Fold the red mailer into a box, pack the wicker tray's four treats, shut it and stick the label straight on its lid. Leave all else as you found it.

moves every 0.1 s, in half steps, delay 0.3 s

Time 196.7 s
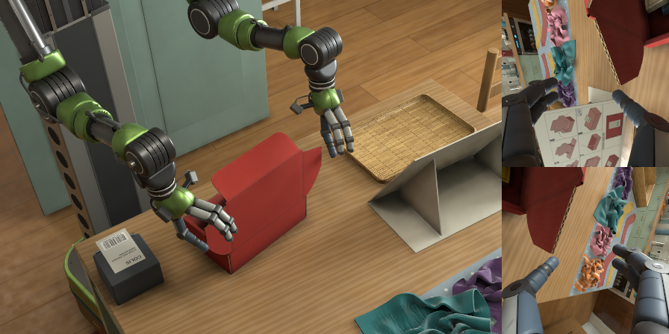C543 R462766488567569473564428474079t500451646i512547647m488548647e379724560 L530766552522570432479572566080t500549645i512452646m488452646e461724636

R510504519 L482504489
R512506536500502500500 L464504487500498500500
R499506545500508500500 L454506501500492500500
R482508547500514500500 L456508520500484500500
R470508546500518500500 L457508533500482500500
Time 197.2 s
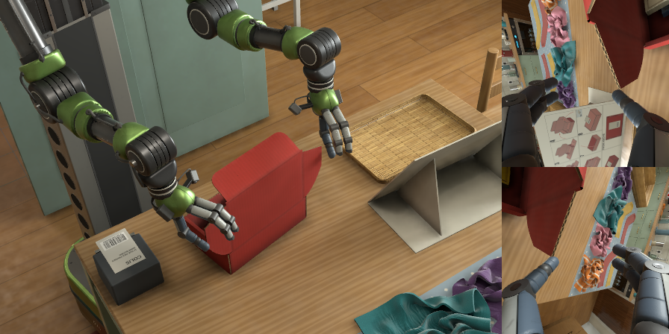C543 R463766490567569472564428474080t500451646i512547647m488548647e379725560 L529766551522570432479572566080t500549645i512452646m488452646e461725636

R471512551502516500500 L453510532500482500500
R480512555502512499500t500501500 L449512525
R490514557 L445514515t500498501
R498516559502502499500t500502499 L440516508498500501500
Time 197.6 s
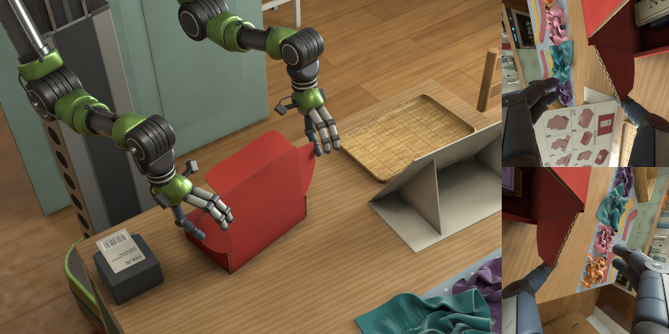C543 R459766498564570467562428469081t500449646i512547647m488548647e375728566 L521766555528570434474572565082t500551645i512452646m488452646e455728640

R506516561500496498500 L438516501498504501500t500498501
R514512561500488500500 L438512493498512501500
R520508561500480500500 L440508485500518502500t500499500
R523506557502476500500 L439508481500522502500
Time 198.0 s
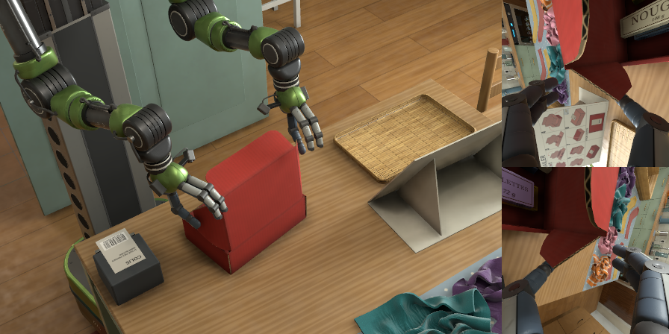C543 R456768507563570465561428467080t500451645i512547647m488548647e370731573 L512768558530570435473572564080t500549646i512452646m488452646e448731646

R522510553502476499500 L445510482500522502500
R516510537t500500501 L460508486500516502500
hold
Lt500501499
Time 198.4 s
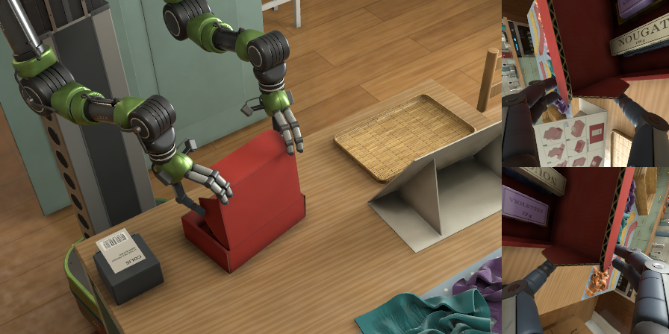C543 R459769518566570472565428474079t500451645i512547647m488548647e367732577 L501769556522570432479572566079t500548646i512452646m488452646e443733649

hold
Lt500501500
Ri500499500m500499500 L500504498500500500500t500498500i500501500m500502500
R500504500t500505500i500496500m500496500 L500506502498500500500t500496500i500503500m500503500
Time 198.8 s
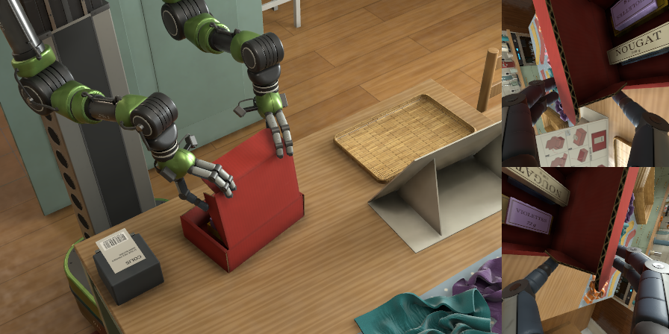C543 R461769522568569476565428477079t500451646i512548647m488548647e367733579 L497769555518570431482572567080t500549645i512452646m488452646e442733649

R495504503499500496500t500514499i500489500m500489500 L497506505496500499500t500491500i500506500m500506500
R490508506499500494500t500524497i500482499m500483499 L493508511494498501500t500488500i500509500m500509500
R485510509498500491500t500525496i500480498m500482498 L490510514492498500500t500485499i500511500m500511500
R481514510498500491500t500520496i500479497m500484497 L490512516492498500500
R481518510498502491500t500512498i500482497m500489498 L490516516492498500500t500488498i500511499m500509499
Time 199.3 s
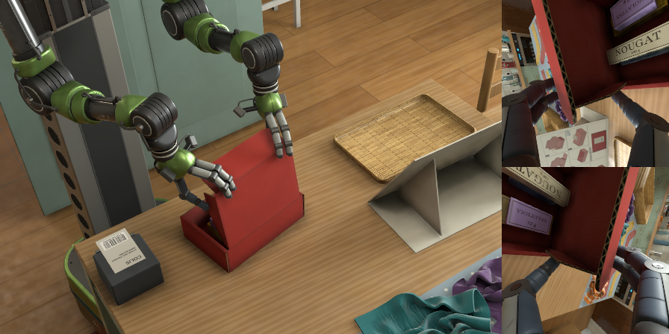C543 R460769522568569476565428477074t500455646i512546647m488544647e366733579 L497769556519569430483572567075t500546645i512454646m488455646e441733650

R481520512498500491500t500501500i500494499m500499500 L489518518490498498500t500493499i500507499m500505499
R481524512496500491500t500492502i500506501m500508502 L487522519488500497500t500500501i500503499m500499500
R477530517489494485500t500490502i500508501m500511502 L484526523483504492500t500506501i500498500m500494501
R474534522483490477500t500494501i500503501m500506501 L479534528477510484500t500504501i500501500m500497501
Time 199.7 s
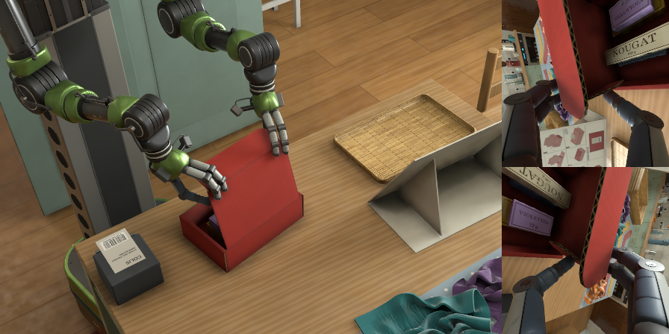C543 R458770524572565475561424478035t500477642i512534646m488525644e361734582 L495771559519566427482575563053t500534644i512463647m488466646e438734655

R471538526476484473500t500501500i500499500m500501500 L476540531472516479500t500507501i500498501m500496501
R471540526474480473500t500499500i500501500m500501500 L476542531471520476500i500501500m500499500
R474540522471478474500t500496500i500504500m500504500 L479542528471522474500m500499500
R477538517473476477500t500498500i500501500m500501500 L484542525474524473500i500501500m500501500
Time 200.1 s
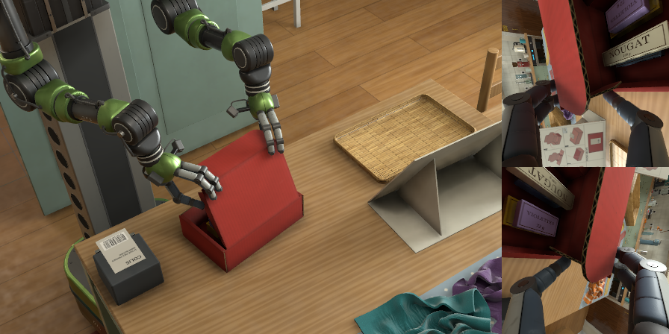C543 R454774526576560474557420481048t500470644i512539647m488532646e353735588 L493773562520560423485580558055t500535645i512462646m488465646e433735662

R480536514472474479500t500497500i500502500m500502500 L487540521478526474500t500496500i500503500m500503500
R483536510472472481500t500497501i500500499m500500501 L491536520480528472500t500490498i500507499m500507499
R483536510471470485500i500495499 L491536518484530473500t500485497i500511498m500510498
R483538512472470489500t500499501 L488538522486532472500
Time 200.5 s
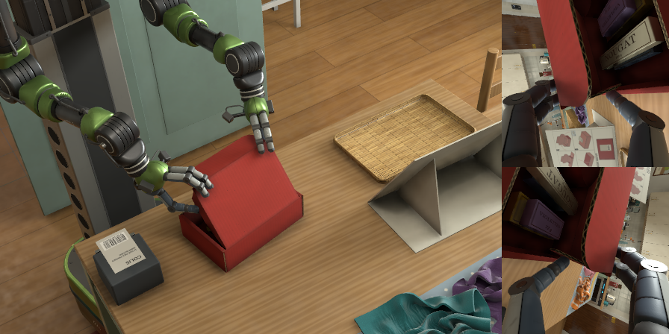C543 R449780531588542476543410503053t500467644i512541647m488534646e343735596 L489780567517541411505590543062t500540646i512461647m488463647e424735673

R485532509477476494500i500495500m500499500 L496524532491526477500t500489498i500512498m500507499
R490520506t500505500i500497500m500496499 L507500549t500495500i500509499m500504500
Rt500514498i500492499m500490498 L505480557504500499500t500498501i500507500m500502501
Rt500521495i500486498m500485497 L485472554514486510500
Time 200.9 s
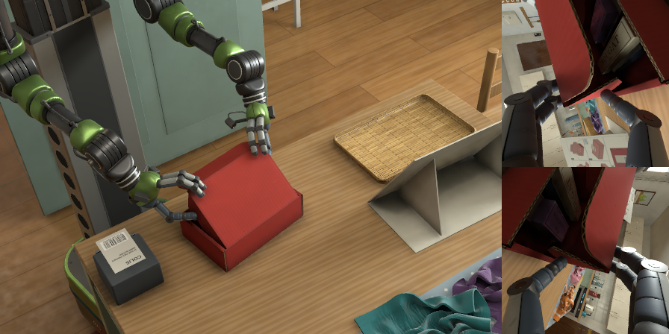C543 R446785533595529487532408524056t500464645i512539646m488534647e339735600 L486785570507530405526592531045t500530644i512464646m488472645e420735676

Rt500515496i500488498m500489498 L466476547520476517500t500511502i500494501m500490501
Rt500509498i500488498m500492499 L454478544524470520500m500490501
Rt500501501i500491499m500497500 L450480535526468521500
Rt500498502i500493500m500500501 L452478521526468521500t500504500
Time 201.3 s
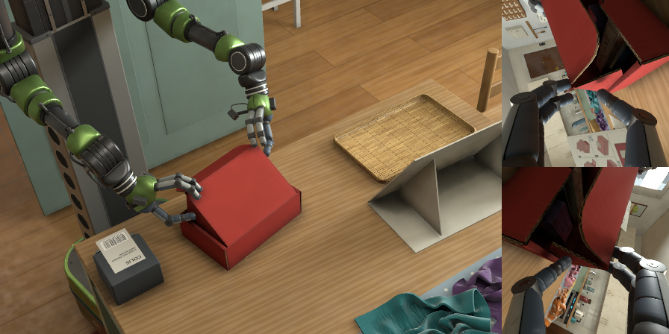C543 R445787534596528491529410532040t500474644i512536646m488526645e338735601 L486783579504531405530590531035t500525644i512472646m488475646e415734679

Rm500502501 L449480498526468521500
Rt500498502i500495500 L442482478525468523500
Rm500502501 L440486459525470523500
Rt500498501i500497500m500502501 L445494447527470523500
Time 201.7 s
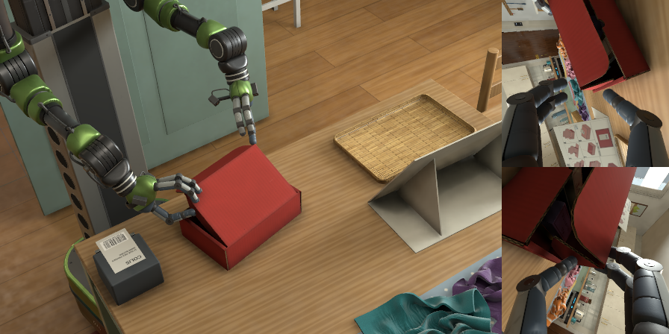C543 R445787534596528490529410532030t500479643i512532646m488519645e338735601 L478779586516545412513587548053t500536646i512465646m488466646e410731688

Ri500498500 L451500439528470521500
L456506434528470521500
Rt500499500m500501500 L460510428526470521500
L465512424525470523500
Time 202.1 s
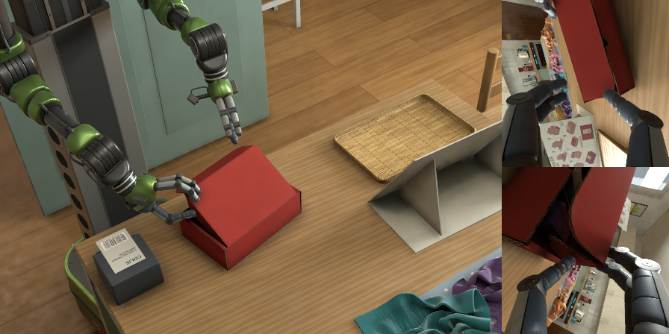C543 R445787534596528490529410532033t500477645i512531647m488522646e338735601 L468776581525560424492579560054t500536645i512465646m488465647e419732688

L474512436520476519500
L485508459514486512500
Rt500499500m500501500
hold
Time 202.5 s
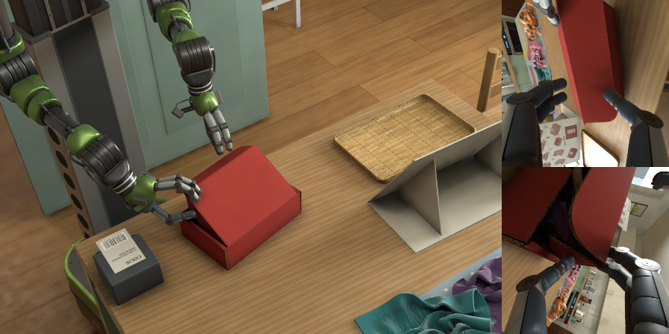C543 R445787534596528490529410532034t500476645i512531647m488522646e338735601 L461777572529573438473569568054t500536645i512465646m488465647e428735672

L502502499
hold
hold
hold
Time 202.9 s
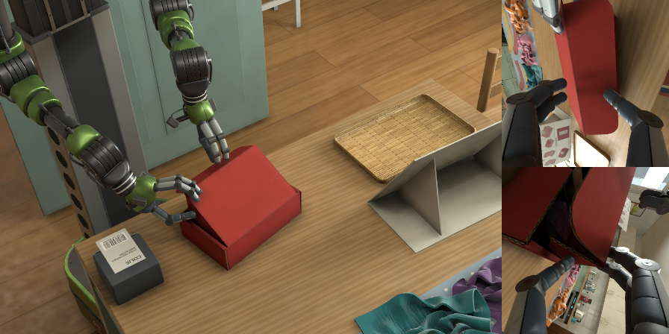C543 R445787534596528491529410531035t500475645i512531647m488523646e338734601 L459778565529579446463561570054t500536645i512465646m488465647e430735664

L502502499
L502502500
hold
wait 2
L507520496500496502500
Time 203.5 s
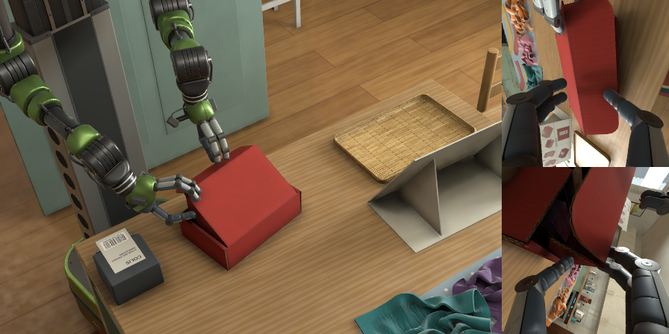C543 R445787534596528490529410532036t500474645i512531647m488524646e338734601 L459778565529579446463561570054t500536645i512465646m488465647e430735664

L512536493498494501500
L517546488497492503500
R499500496 L520546486494494501500t500499500
R477478484504508501500 L517540488485498492500i500501500m500501500
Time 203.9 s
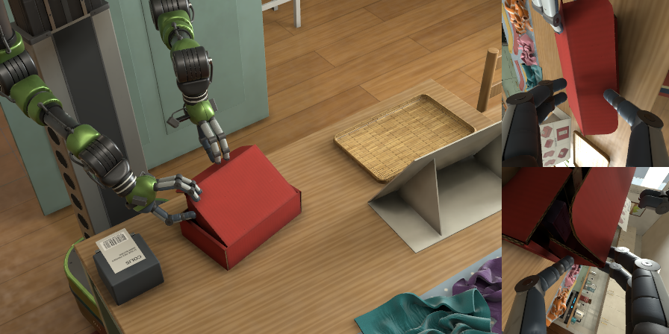C543 R445787534596528490529410532036t500474645i512531647m488524646e338734601 L459779565529579446462561569054t500536645i512465646m488465647e430735664

R449456473508516500500 L513532491473502483500i500500501m500501500
R424460473511526498500t500499501i500501500m500502501 L510522494467506475500t500496500i500503500m500503500
R414482483513534499500t500497501i500501500m500505501 L507516496465508473500t500491499i500507499m500507499
R419504493515540497500t500495500m500506500 L505516497473508477500t500487497i500511498m500510498
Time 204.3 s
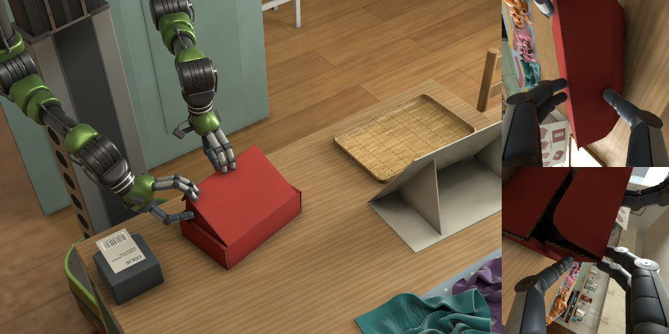C543 R443785533595528489530410530036t500474645i512530647m488524646e338734602 L462786563532576443461566565053t500535645i512465646m488466647e430735664

R431510496515544497500t500497500i500499500m500504500 L500520500481508483500t500488497i500511498
R439512497515546496500 L500520502496506493500t500488497i500513498m500510498
R438512501514546495500t500502500i500497500m500499500 L497518503506504499500t500491498i500512498m500509499
R435512505512548495500t500505499i500497499m500496499 L498514501515502506500t500492499i500511498m500508499
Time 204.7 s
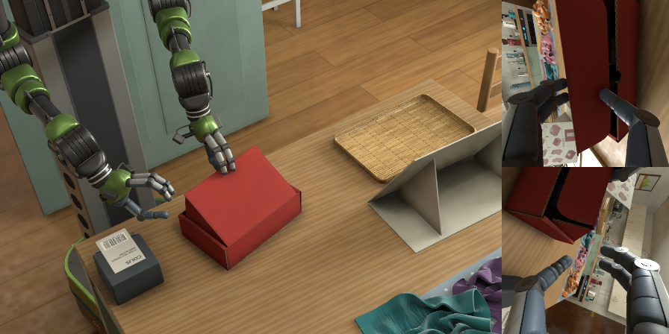C543 R430781530592529475534408519040t500471646i512530647m488527647e333732611 L463788563539560430473580554045t500530645i512467647m488470646e428735673

R431512506512548495500t500503500i500497500m500497500 L497512503522500510500i500510498m500507499
R428514507510548492500t500505499i500496499m500496499 L497512505531498516500t500498501i500506499m500503500
R424516508511546490500t500511497i500491498m500492498 L495514505536496519500t500501502i500504500m500501501
R421516510509546490500t500502500i500499500m500499500 L492526506538494522500t500500501i500504500m500501501
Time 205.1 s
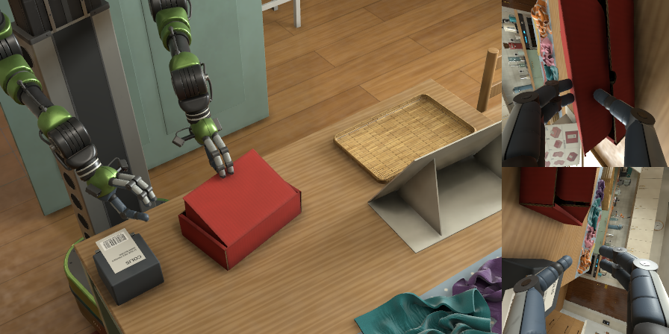C543 R417783529582530451534406499038t500473645i512528646m488527646e327729618 L462790563538561431476579556028t500520643i512474646m488478645e428735674

R419516511509546488500t500507498i500495499m500495499 L490540508534494523500t500506502i500499501m500496501
R418516515507548487500t500497502i500500502m500500502 L492552508m500496501
R422516518505544487500t500503500i500497500m500497500 L494554507507498506500t500505501m500496501
R443510513502532490500t500496502i500501501m500501501 L492524508498504500500
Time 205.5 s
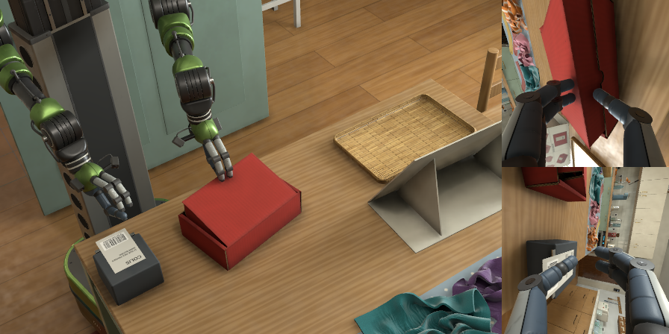C543 R405785530570529434528405487025t500480644i512522645m488522645e320725625 L461792564533575443467566568026t500520644i512476646m488478646e430735666

L491484512497510497500m500499500
R492504500500506498500 L495460511495522497500m500501499
L506454508495532497500
L523460506493540496500
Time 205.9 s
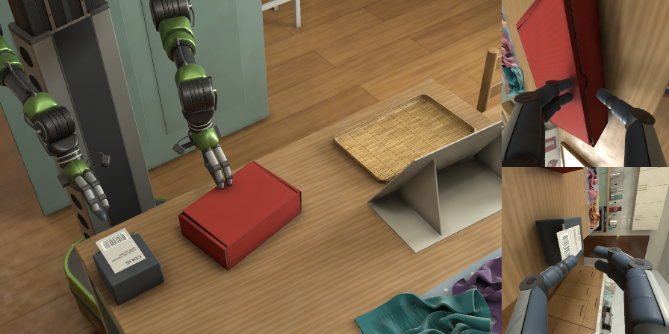C543 R391787533552527419515404477025t500479645i512521646m488521646e314720630 L459799566529581449463558573035t500525645i512474647m488474647e430735662

L536464505493544496500
L551468502493544496500
L565472497493544494500
L580480491493542494500
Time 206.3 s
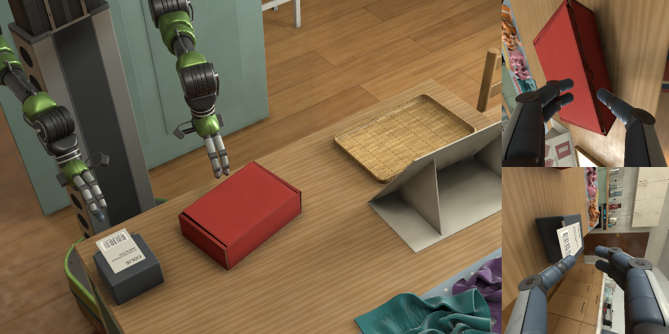C543 R390787533551527419515404477028t500477646i512522647m488522646e313720630 L460791568520579442479561576034t500526645i512474647m488475646e429735667

L596486484493542494500
L614494479493542496500
L622500474493540496500
L594502480495528497500
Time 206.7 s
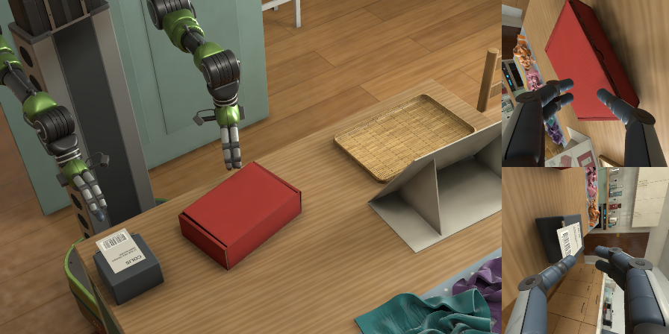C543 R390787533551527419515404477028t500477646i512522647m488522646e313720630 L470786568506576435500565576034t500526645i512474647m488475646e430735666

L552504490
hold
L502502499500502498500
L500502498
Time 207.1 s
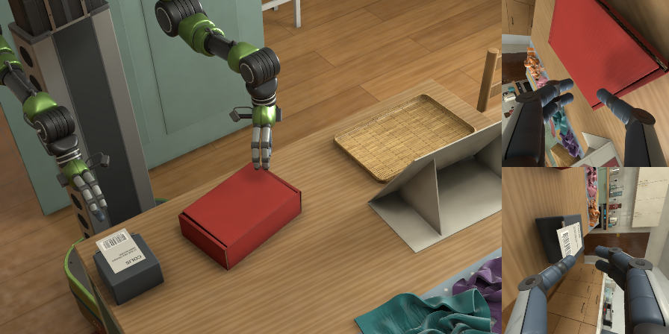C543 R390787533551527419515404477028t500477646i512522647m488522646e313720630 L488785564493573432517568571034t500526645i512474647m488475646e437735656

hold
hold
hold
hold
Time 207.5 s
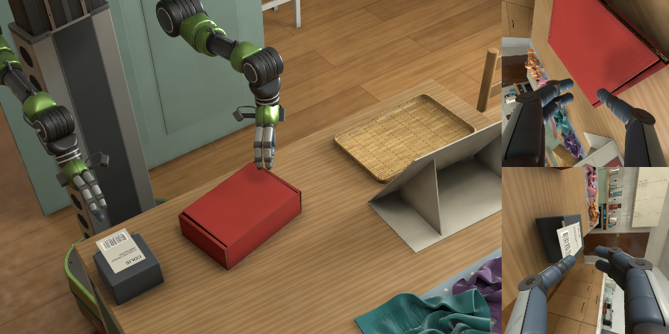C543 R390787533551527419515404477028t500477646i512522647m488522646e313720630 L488785565492573432519568571034t500526645i512474647m488475646e438734655

hold
R500502500
hold
hold
R502502499
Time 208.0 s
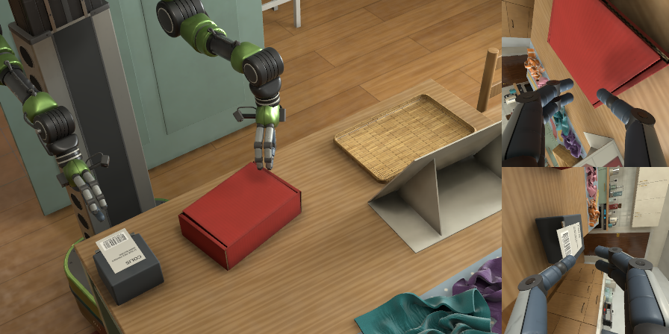C543 R390787533551527419515404477028t500477646i512522647m488522646e313720630 L489785564492573432519568571034t500526645i512474647m488475646e438734655

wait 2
Lt500497501i500502500m500501501
Lt500481502i500500504m500505503
Lt500460499i500510507m500505508
Lt500444488i500515507m500512508
Lt500451482i500516504m500512505
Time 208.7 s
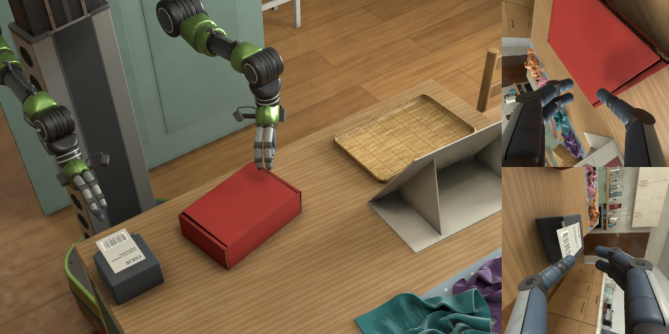C543 R390787533551527419515404477028t500477646i512522647m488522646e313720630 L489785564493573432519568571034t500526645i512474647m488475646e438734655

Lt500471485m500510502
Lm500508500
Lt500485490i500514498m500508499
Lt500485489i500512499m500507500
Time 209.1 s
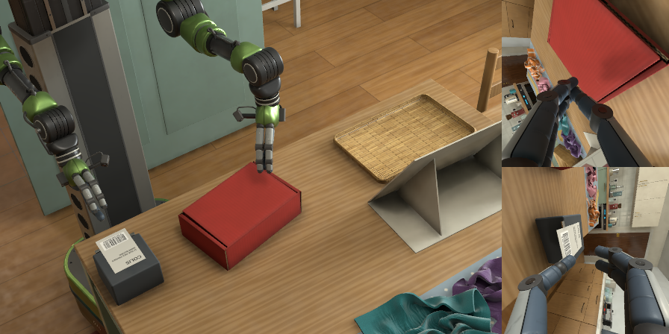C543 R390787533551527419515404477028t500477646i512522647m488522646e313720630 L489785564493573432519568571000t500481644i512479656m488479656e438734655

L479506501502492500500
L437512505503480503500t500485489
L404518507505468505500t500485488i500512498m500507499
L391524508507462506500t500485488i500510499m500508499
L398528504507460506500t500484487i500509499m500509499
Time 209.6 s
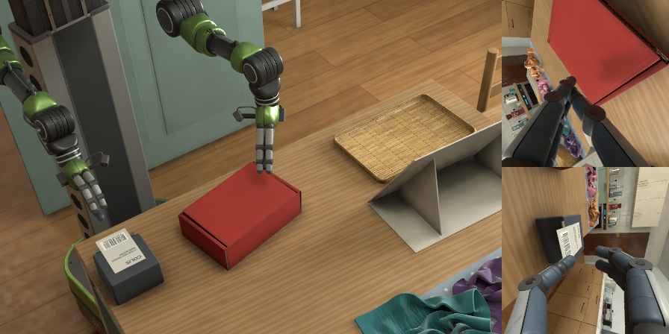C543 R390787533551527419515404477028t500477646i512522647m488522646e313720630 L488785564493573432518568571000t500480644i512477658m488475658e438734656

L412532499506460508500t500483486i500507499
L432538494505468505500t500480483i500511499
L449546490t500481484m500507499
L467550490t500481483
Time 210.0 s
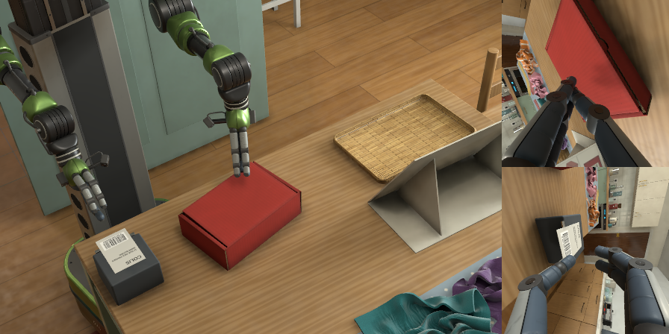C543 R390786533551527419515404477028t500477646i512522647m488522646e313720630 L471788566505576435501565576000t500481644i512478658m488477658e431735663

L483550494500498502500t500483485
L495544497t500481484i500509499m500506499
L500536500t500481483
L504512499
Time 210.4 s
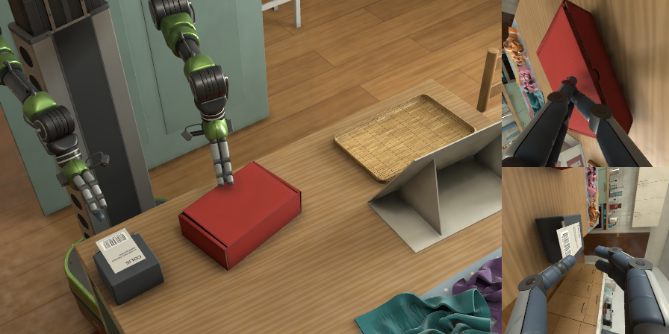C543 R390787533551527419515404477028t500477646i512522647m488522646e313720630 L461795564513577438489564576000t500481643i512478658m488478658e430735665

L511472497t500482483
L522452495502508500500m500505500
L534456494500520500500i500508499
L545474492500532498500t500481483
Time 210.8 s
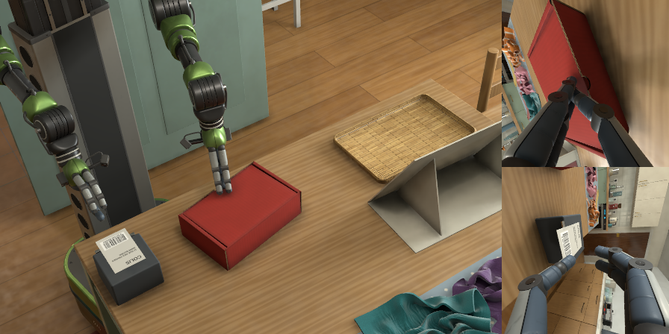C543 R390787533551527419515404477028t500477646i512522647m488522646e313720630 L460800564513577437488564576000t500482643i512478658m488478658e430735665

L554488489500538498500t500482483i500507499
L562494484500540498500m500503500
L569496480500540498500t500482482
L576498475500542498500
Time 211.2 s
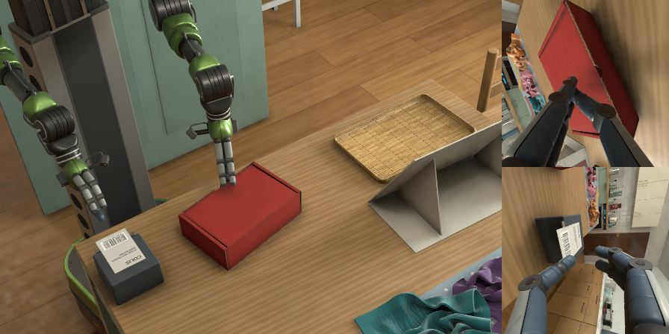C543 R390787533551527419515404477028t500477646i512522647m488522646e313720630 L465793564507577436496564577000t500482642i512479658m488479658e431735663

L583498471501542496500
L590500468501542496500t500483483
L597500466501542496500t500483484
L583502471500534498500i500506499
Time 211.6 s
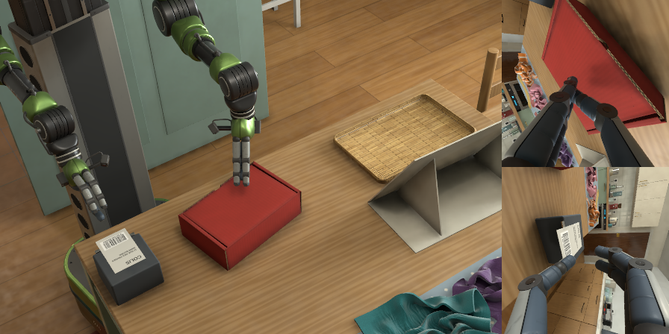C543 R390787533551527419515404477028t500477646i512522647m488522646e313720630 L474791562494577436512564576000t500482641i512479658m488478658e436735655

L554502480t500483485
Lt500484485
hold
L500502498500500498500
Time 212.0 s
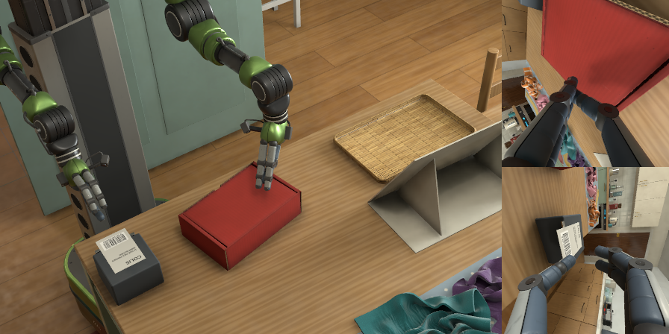C543 R390787533551527419515404477028t500477646i512522647m488522646e313720630 L490791556478577440534563570000t500482640i512480657m488478658e447731644

L500504498t500484486m500502500
hold
Lt500484487
hold
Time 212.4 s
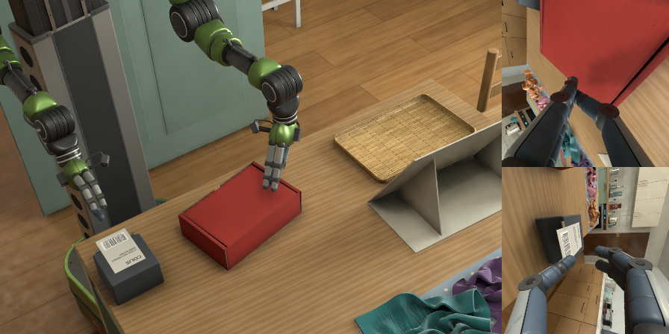C543 R390787533551527419515404477028t500477646i512522647m488522646e313720630 L493791555476577441536563569000t500483640i512480657m488479658e449730642

L503504497
L503506497t500484487i500505498
Lt500484488i500505498
Li500505498
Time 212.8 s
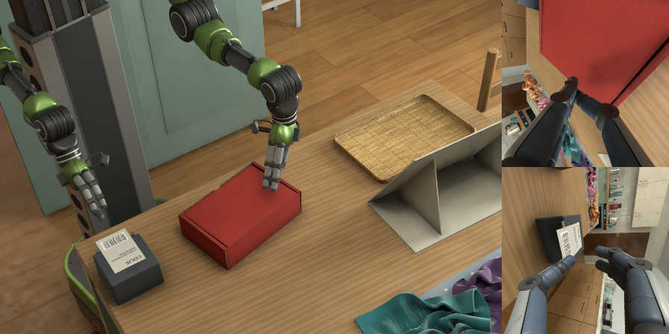C543 R390787533551527419515404477028t500477646i512522647m488522646e313720630 L493791555477578441536563569000t500483641i512480657m488479658e449730642

Li500505498
Lt500484487i500505498
hold
R500508498498500500500
R500526498489500493500
R503548497479502487500 Lt500484486
R505556497471500483500
R505552497471500483500
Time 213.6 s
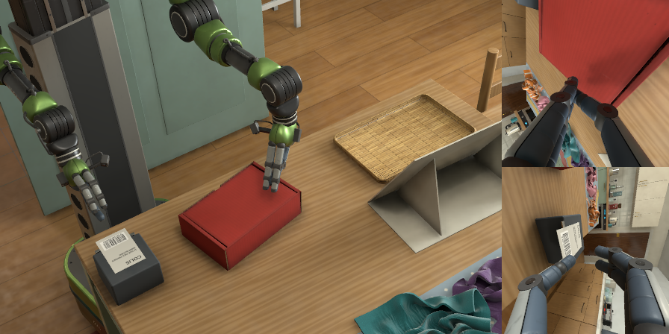C543 R390787533551527419515404477028t500477646i512522647m488522646e313720630 L493791555477578441536563569000t500483641i512480657m488478658e449730642

R507546496475498484500
R513544491482498487500 Lt500484487
R516540483488498491500
R519528474 Lt500484488i500505498m500503500
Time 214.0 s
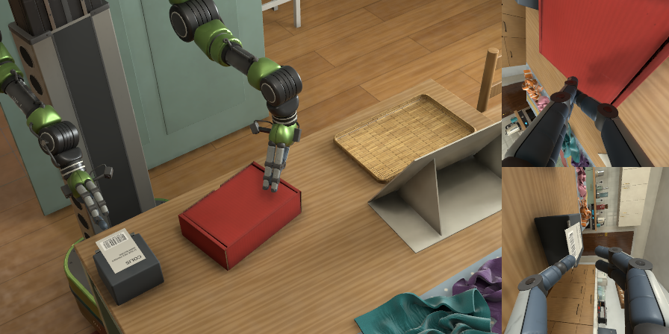C543 R390794532552511415506401491028t500477646i512522647m488522646e313722626 L493791555477578441536563569000t500483641i512480657m488478658e449730642

R518518467 Lt500484487
R519510465
R517504471 Lt500484487
R511502482 Lm500502500
